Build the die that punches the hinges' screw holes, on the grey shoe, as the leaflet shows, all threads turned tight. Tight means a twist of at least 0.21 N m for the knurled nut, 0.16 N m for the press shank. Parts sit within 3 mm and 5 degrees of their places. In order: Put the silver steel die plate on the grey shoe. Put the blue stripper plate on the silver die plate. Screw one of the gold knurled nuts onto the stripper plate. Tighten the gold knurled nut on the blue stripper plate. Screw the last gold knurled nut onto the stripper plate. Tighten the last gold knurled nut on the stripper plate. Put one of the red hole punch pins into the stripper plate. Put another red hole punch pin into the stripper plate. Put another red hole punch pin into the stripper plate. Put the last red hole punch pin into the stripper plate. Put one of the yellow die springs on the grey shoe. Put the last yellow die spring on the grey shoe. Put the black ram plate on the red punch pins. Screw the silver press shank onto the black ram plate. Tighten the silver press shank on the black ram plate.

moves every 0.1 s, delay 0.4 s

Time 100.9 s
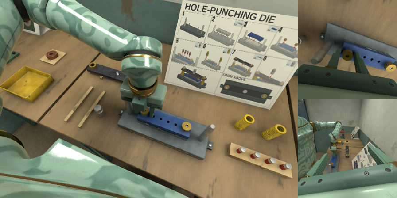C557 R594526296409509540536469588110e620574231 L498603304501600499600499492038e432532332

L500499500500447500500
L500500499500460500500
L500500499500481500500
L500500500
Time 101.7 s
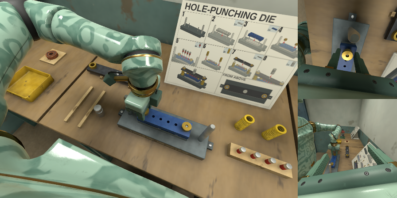C557 R594526295409509540536469588110e620574232 L498602304501600499543500590038e430542332

hold
L500500500500513500493
L500500500500535500504
L500500500500549500500e503483501
L500500500500553500500
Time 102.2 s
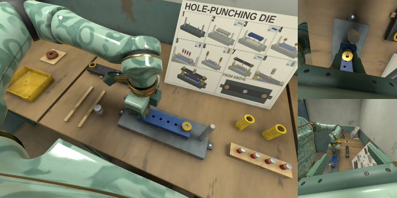C557 R594526295409509540536469588110e620574232 L498602304501600499543501590026e430542332

L500500500501553500500
L500499500501553500500
L500499500500553500500
L500499500500553499500
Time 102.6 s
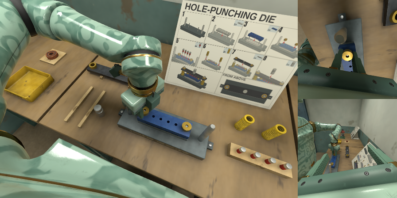C557 R594526296409509540536469588110e620574232 L498603304501600498584500554026e431536332

L500499500500553499500
L500499500500554500500e505483499
L500499500500554500500
L500499500500553499500
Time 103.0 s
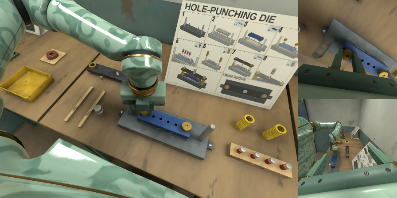C557 R594526296409509540536469588110e620574232 L498603304501600499597499475026e432530332

L500499500500553499500
L500499500500553499500
L500499500500553500500
L500499500501554500500
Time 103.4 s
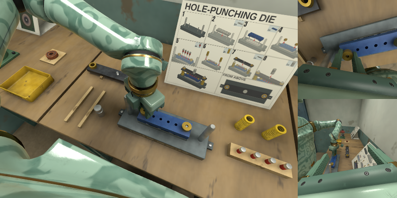C557 R594526296409509540536469588110e620574232 L498603304501600499556498417026e434525332

L500499499500554499500e505484497
L500499499500553500500
L500499500500553500500
L500499500500553500500
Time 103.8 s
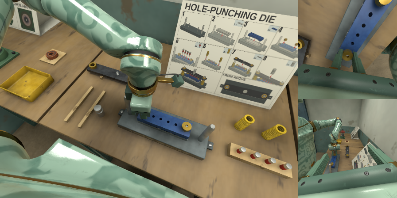C557 R594526295409509540536469588110e620574232 L498603304501600499468499405026e436519331

L500499500500553500500
L500499500500554500500
L500499500500554499500
L500499499500553499500
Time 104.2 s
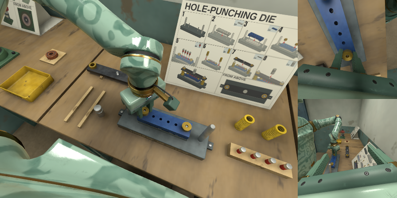C557 R594526295409509540536469588110e620574232 L498603304501600499413500450026e438514330

L499499499500553500500
L499499499500554500504
L499499499500554499500
L499499499500553499500
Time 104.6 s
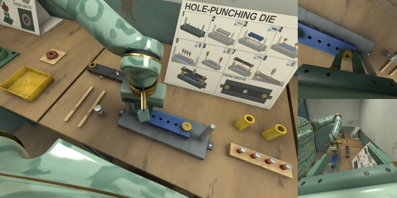C557 R594526295409509540536469588110e620574232 L498603304501600499408502539026e441509328

L499499499500541500500
L499499499500519500500
hold
hold
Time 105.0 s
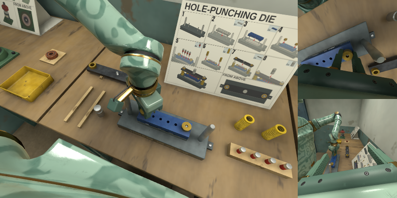C557 R594526295409509540536469588110e620574231 L498603304501600499466502594026e442505327

L499499499500500500513
L499500499500496500500
L499500500500477500500e500501500
L500500500500457500500
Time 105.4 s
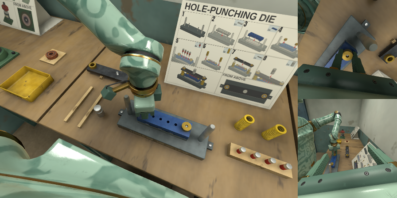C557 R594526295409509540536469588110e620574231 L498603304501600499493501600025e443505327

L500499500500448500500
L500500500500447500500
L500500500500447500500
L500500500500446500500
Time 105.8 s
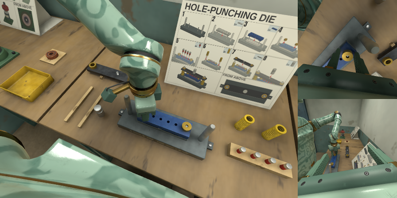C557 R594526295409509540536469588110e620574232 L498603304501600499469501595038e443506327

L500499499500446500500
L500499499500447500500
L500500499500447500500e498509502
L500500500500447500500
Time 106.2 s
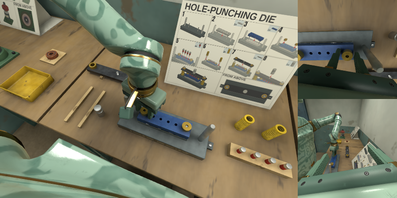C557 R594526295409509540536469588110e620574231 L498603304501600499409502542038e440510329

L499500500500447500500
L499500500500446500500
L500500499500446500500
L501499499500447500500
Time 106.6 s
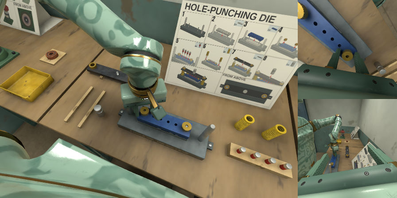C557 R594526295409509540536469588110e620574232 L498603304501600499407501462038e438514330

L500499500500447500500e498509501
L500500500500447500500
L500500499500447500500
L499500499500447500500
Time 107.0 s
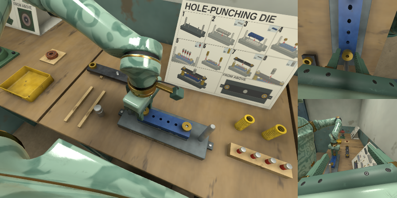C557 R594526295409509540536469588110e620574232 L498603304501600499465499406038e436520331

L499500500500447500500
L500499500500447500500
L500499500500447500500e498511500
L500500499500447500500
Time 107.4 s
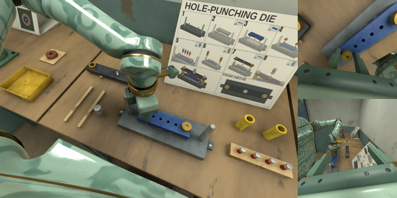C557 R594526295409509540536469588110e620574232 L498602304501600499544498410038e434525332

L500500499500446500500
L500500500500446500500
L500500500500447500500
L500500499499447500500e500512499
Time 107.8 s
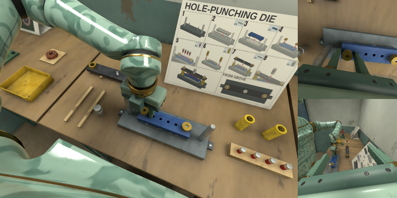C557 R594526295409509540536469588110e620574231 L498602304501600499592498462038e432529332

L500500499499447500500
L500499500500451500500
L499500500500470501500
L499500499500490501500
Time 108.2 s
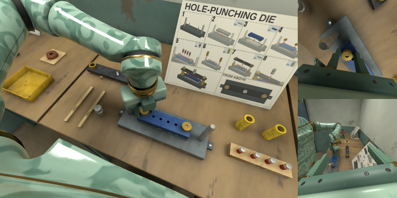C557 R594526296409509540536469588110e620574231 L498603304502600499586499551038e431538332

L500499499500498500500
L500499500500500500481
L500500500
hold
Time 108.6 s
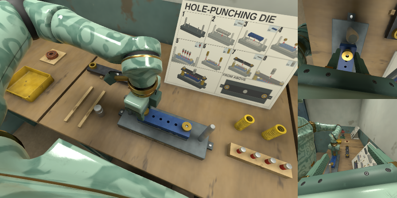C557 R594526296409509540536469588110e620574231 L498603304501600499544501590038e431541332

hold
L500500500500504500500
L500500500500523499500
L500500500500543499500
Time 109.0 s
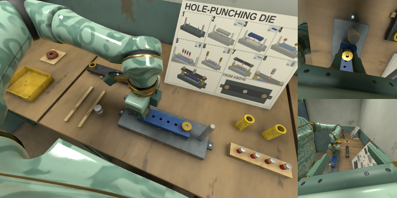C557 R594526296409509540536469588110e620574232 L498603304501600499543501590027e431541332

L500500500501552500500
L500500500501553500500
L500500500500553500500
L500500500500553500500e505483500
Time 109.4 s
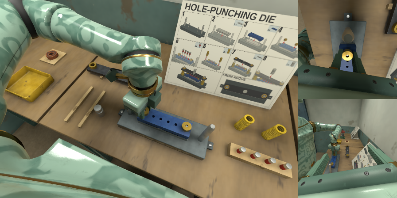C557 R594526296409509540536469588110e620574232 L498603304501600498572500570027e431539332

L500500500500554499500
L500500500500554499500
L500500500501553499500
L500500500501553499500
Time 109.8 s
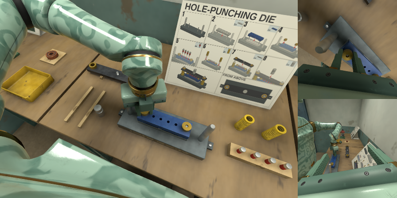C557 R594526296409509540536469588110e620574232 L498603304501600498600499495027e432532332

L500500500500554499500
L500500500500553500500e506484498
L500500500500553500500
L500500500500553500500
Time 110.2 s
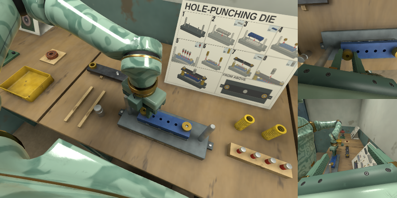C557 R594526295409509540536469588110e620574232 L498603304501600499564499424027e434526332

L500500500500553499500
L500500499500554499500
L500500499500554500500
L500500499500553500500
